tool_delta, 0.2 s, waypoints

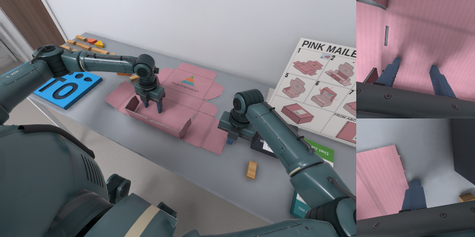R 187 531 298, 1 100 -1, 87 -1 -49, 0. L -116 528 464, 0 100 1, 88 0 -47, 59. Base. Camera 1303, -1 80 61, 100 1 0

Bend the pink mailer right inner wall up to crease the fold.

R502495502500501500501 L500500512500499500501 B500500500
